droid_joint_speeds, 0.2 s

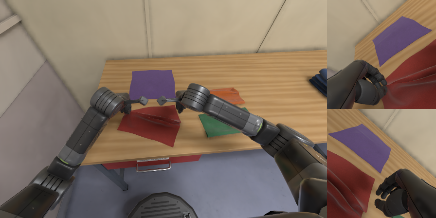R joints 49 34 -57 115 24 -91 61, 482 -123 893, 4 -1 -100, 100 -3 4, 7, tips 15 36 124, 21 58 126, 4 58 126, -13 57 121, -28 59 109. L joints 34 18 -35 114 10 -97 40, 486 110 899, 5 0 -100, -100 0 -5, 0, tips 17 -45 122, 22 -59 126, 4 -58 124, -13 -54 122, -28 -56 109. Torso joints 302. Base. Head -6 49. Camera 86 -8 1388, 63 -7 -77, -10 -99 0

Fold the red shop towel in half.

[-0.06, -0.06, -0.03, -0.05, -0.05, -0.04, 0.08, 0.88, -0.001, -0.017, 0.003, 0.000, 0.014, 0.001, 0.000, 0.016, 0.001, 0.000, 0.018, -0.001, 0.000, 0.020, 0.000, 0.00, 0.00, 0.00, 0.00, 0.00, 0.00, 0.00, 1.00, 0.000, 0.000, 0.000, 0.000, 0.000, 0.000, 0.000, 0.000, 0.000, 0.000, 0.000, 0.000, 0.000, 0.000, 0.000, 0.000, 0.000, 0.000, 0.00, 0.00, 0.00]
